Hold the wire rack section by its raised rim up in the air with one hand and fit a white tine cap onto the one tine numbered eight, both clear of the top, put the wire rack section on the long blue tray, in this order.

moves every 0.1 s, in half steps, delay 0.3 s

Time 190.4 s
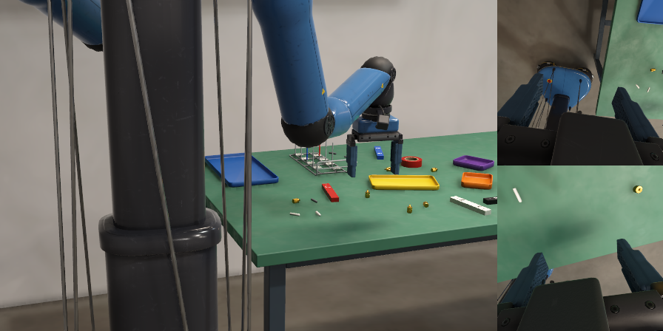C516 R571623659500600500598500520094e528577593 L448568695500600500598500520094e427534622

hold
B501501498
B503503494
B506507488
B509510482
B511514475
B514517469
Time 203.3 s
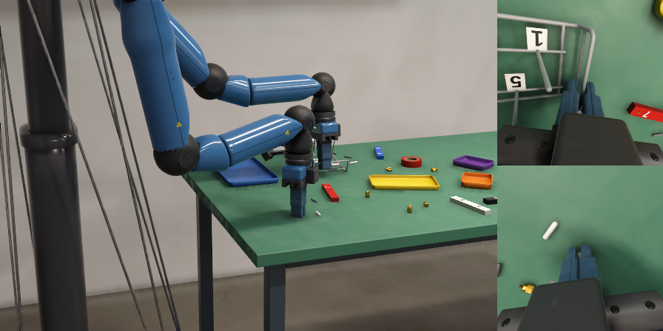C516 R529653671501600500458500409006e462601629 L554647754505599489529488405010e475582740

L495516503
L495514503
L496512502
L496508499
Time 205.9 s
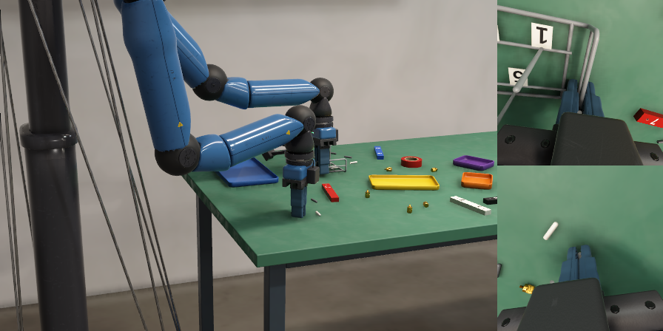C516 R529653672500600500458500409005e462601629 L552652756504599489532489406010e474582740

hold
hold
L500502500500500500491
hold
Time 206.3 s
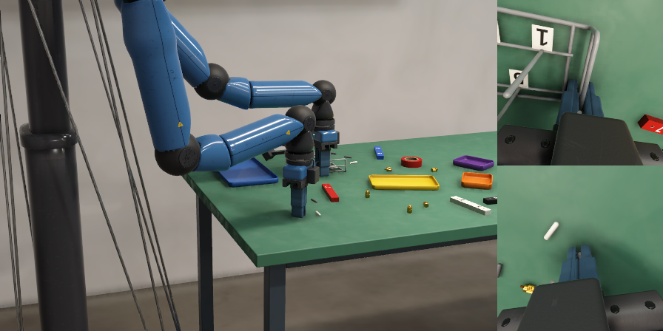C516 R530653672500600500458500409005e462601629 L552652756502600495532495405009e475582739

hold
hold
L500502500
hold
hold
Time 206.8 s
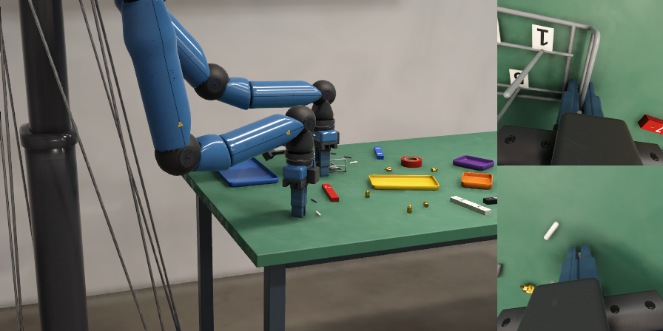C516 R530653672500600500458500409005e462601629 L552652756502600495532495406008e475582739

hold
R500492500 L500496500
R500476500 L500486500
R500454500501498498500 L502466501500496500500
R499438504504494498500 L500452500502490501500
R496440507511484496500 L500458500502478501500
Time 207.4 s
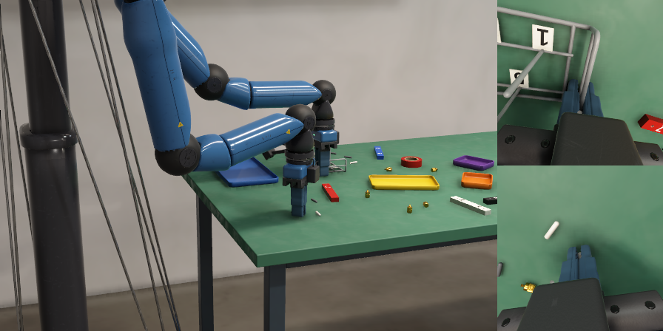C516 R530651672500600500458500409005e462601629 L552651756502600495532494406008e474582739

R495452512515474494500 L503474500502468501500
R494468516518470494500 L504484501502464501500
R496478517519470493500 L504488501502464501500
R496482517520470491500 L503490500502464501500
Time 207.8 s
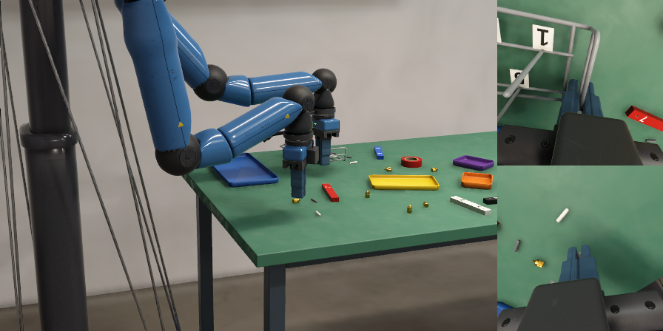C516 R529638673503600508470508405005e462601629 L553643756502600495547495412008e474582739

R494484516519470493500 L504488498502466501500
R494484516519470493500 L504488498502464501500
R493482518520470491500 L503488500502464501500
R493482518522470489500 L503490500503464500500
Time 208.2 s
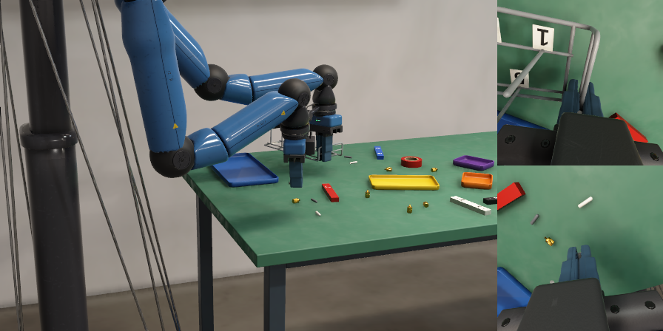C516 R528634677505597523493523403005e459602627 L554641756502600496569496428008e475582739

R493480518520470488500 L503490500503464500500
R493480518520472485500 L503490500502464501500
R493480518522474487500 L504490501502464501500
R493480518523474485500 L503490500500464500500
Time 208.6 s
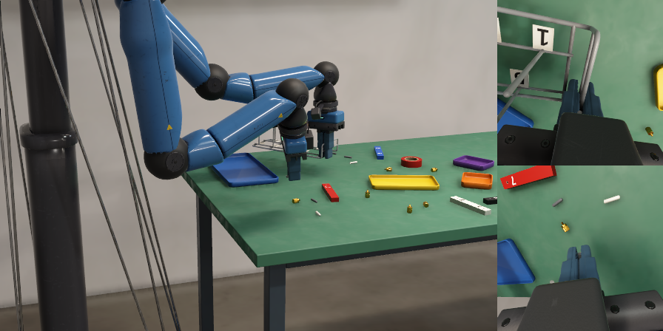C516 R527629682505591541520539410005e456602625 L554639756503600498589497454008e475582738

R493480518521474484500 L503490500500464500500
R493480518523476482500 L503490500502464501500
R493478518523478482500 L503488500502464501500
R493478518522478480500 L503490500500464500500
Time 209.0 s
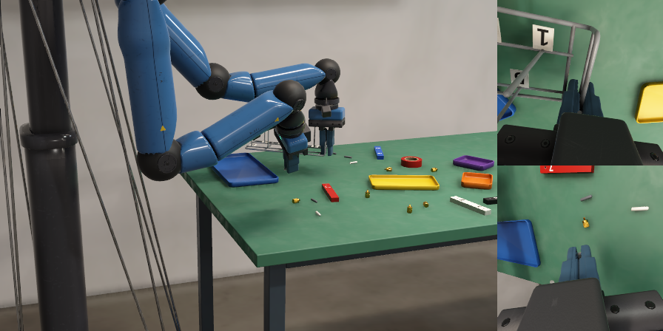C516 R525626685506584554540548422005e453602623 L555637756503600499597497477008e476581738

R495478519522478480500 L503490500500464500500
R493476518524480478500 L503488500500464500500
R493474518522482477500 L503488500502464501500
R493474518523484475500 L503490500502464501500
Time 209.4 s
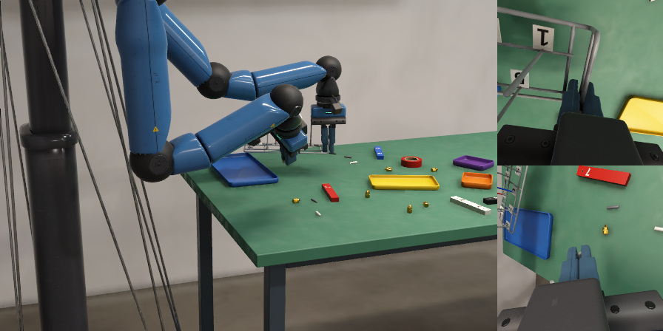C516 R524621689506572569559553439005e449603621 L556635756503600500600497505008e476581738

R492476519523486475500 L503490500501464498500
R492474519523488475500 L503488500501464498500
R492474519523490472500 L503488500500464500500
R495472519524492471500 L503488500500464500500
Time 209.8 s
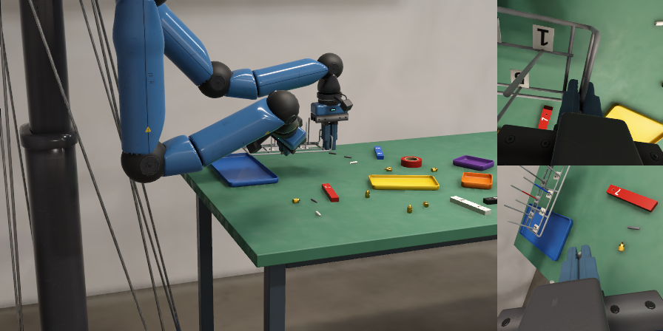C516 R523616693509558581576549457005e444602620 L557633756503600502594496533008e477580738

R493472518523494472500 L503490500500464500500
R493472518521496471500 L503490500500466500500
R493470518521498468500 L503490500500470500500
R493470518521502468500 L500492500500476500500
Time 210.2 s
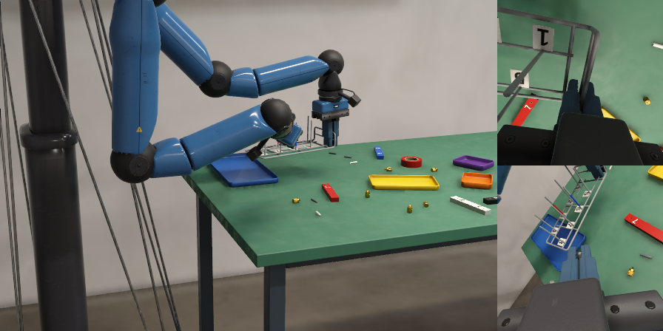C516 R521610698514540591587538470005e439602618 L558630756503600503581496558008e478580738

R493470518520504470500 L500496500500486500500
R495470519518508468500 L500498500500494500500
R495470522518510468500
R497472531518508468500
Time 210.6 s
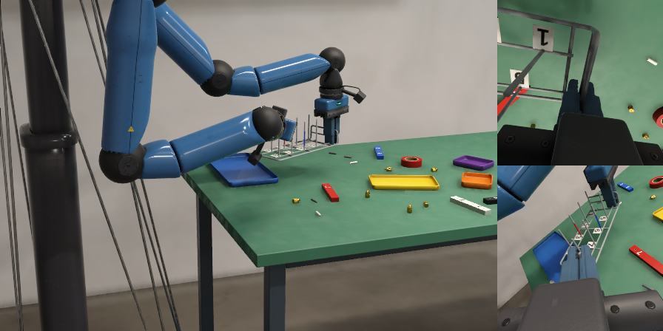C516 R520603702522521595594520474005e434601615 L558629756503600504570495572008e478579737

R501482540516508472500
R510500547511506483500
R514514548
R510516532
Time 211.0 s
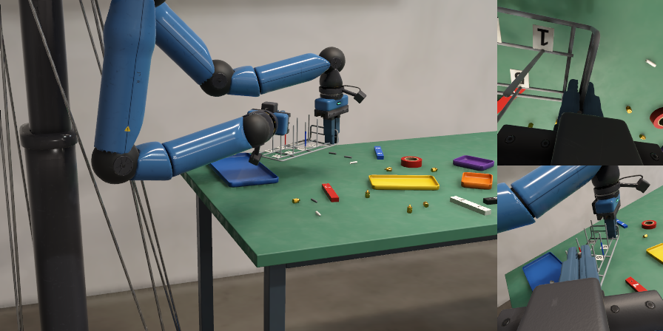C516 R519598709531503595595502469005e433600612 L558629756503600504569495572008e478579737

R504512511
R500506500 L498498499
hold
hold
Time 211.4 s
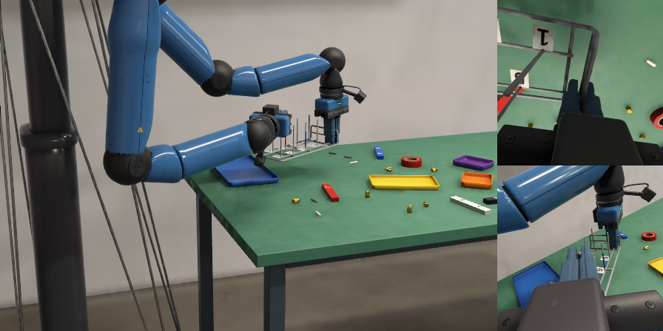C516 R522601716532500595595500468005e438601613 L558629756503600504569495572008e478579737

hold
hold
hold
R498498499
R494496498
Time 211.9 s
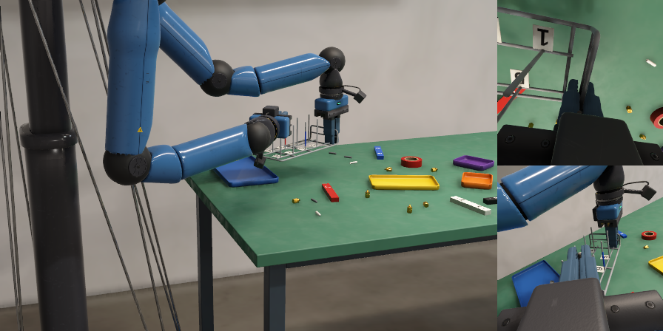C516 R522601716532500595595500468005e438601613 L558629756503600504569495572008e478579737

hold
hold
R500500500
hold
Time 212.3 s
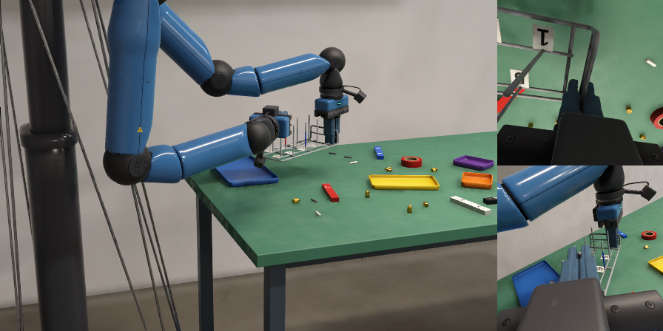C516 R521600715532500595595501468005e437601613 L558629756503600504569495572008e478579737

R500502500
R499512502
R496518502
R496512502
R497508500
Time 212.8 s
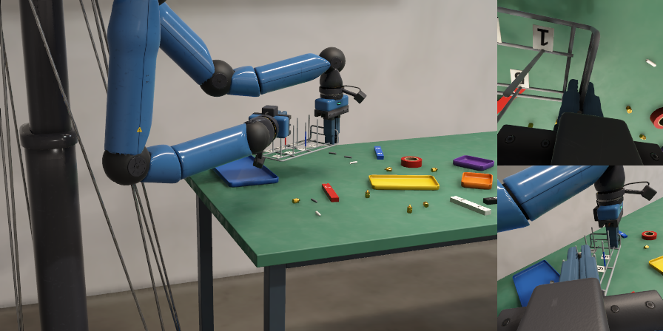C516 R521601715532500595595500468005e437601613 L558629756503600504569495572008e478579737

R500506500
R500506500
R500504500
R500504500
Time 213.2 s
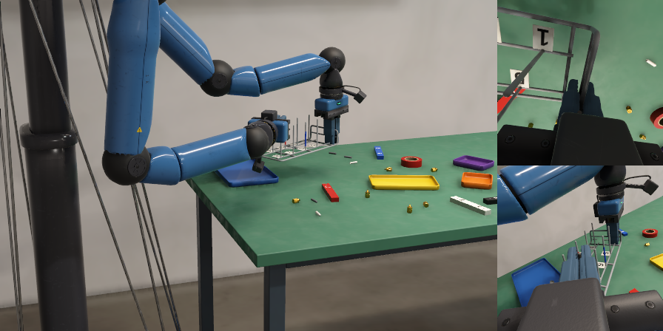C516 R521604716532500595595500468005e437601613 L558629756503600504569495572008e478579737

R499504502 L498498499497498500500
R499504502 L498498499496498502500
R498504499 L498498499497500503500
R498502496
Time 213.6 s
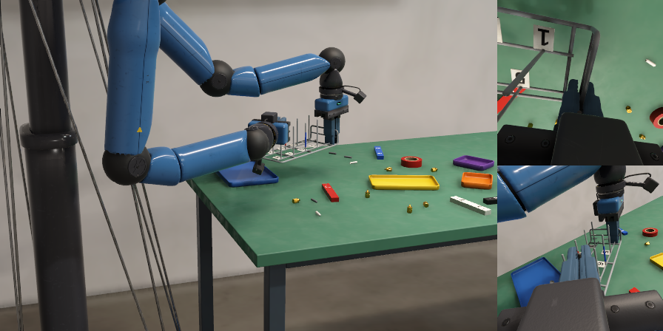C516 R521605716532500595595500468005e437601613 L558629756504600504569495572008e478579737

R498502496 L500498500497500503500
hold
R500502500
hold
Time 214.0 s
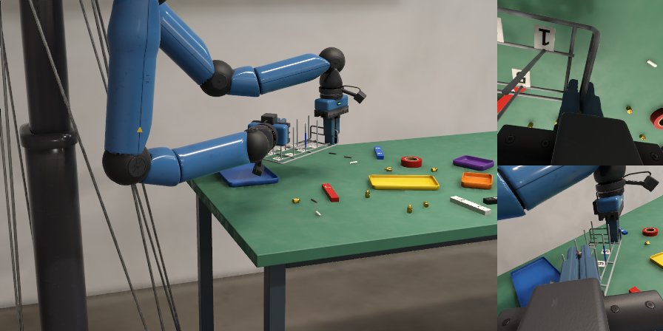C516 R521606716532500595595500468005e437601613 L558629756503600503569496573008e479579737

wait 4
L497496497
hold
hold
hold
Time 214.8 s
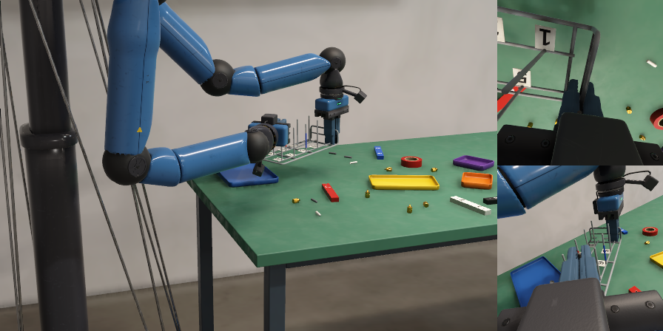C516 R521606716532500595595500468005e437601613 L558629756503600503569496573008e479579738

R498498499
R497498497
R497500495
hold
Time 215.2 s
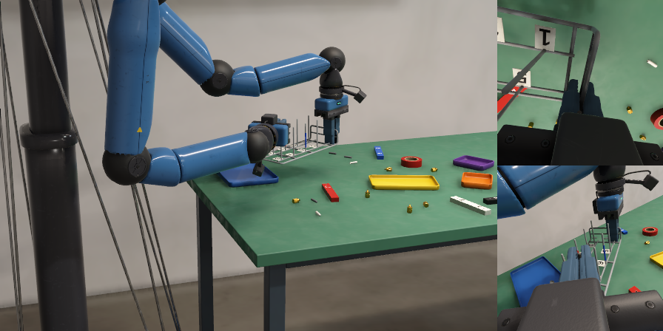C516 R521606716532500595595500468005e437601613 L558629756503600503569496573008e479579738

hold
R497502497
R497504497
R497504497
